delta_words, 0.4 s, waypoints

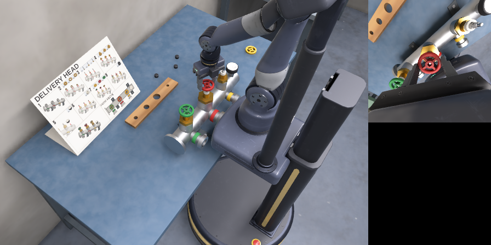R 107 993 902, 0 100 0, 86 0 51, 56. Base. Camera 2026, 1 81 58, 100 -2 0

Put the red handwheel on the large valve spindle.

R down 9 close 10 B500500500
